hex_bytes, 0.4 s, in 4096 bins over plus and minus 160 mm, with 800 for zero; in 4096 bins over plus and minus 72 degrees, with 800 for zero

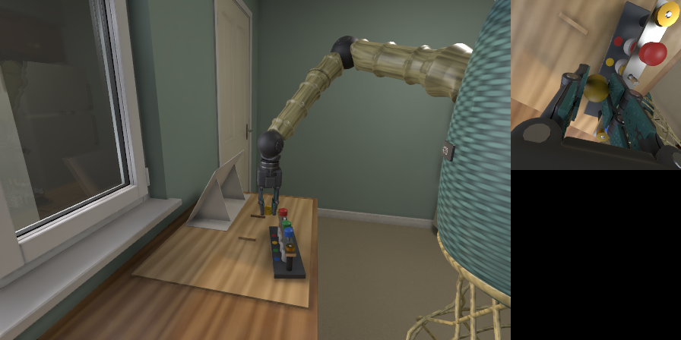R 49 384 824, -1 100 0, 100 1 5, 28. Base. Camera 563, 0 28 96, 100 -1 0

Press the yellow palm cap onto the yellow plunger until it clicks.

875AC68B47FB7FD83FFFB800800800
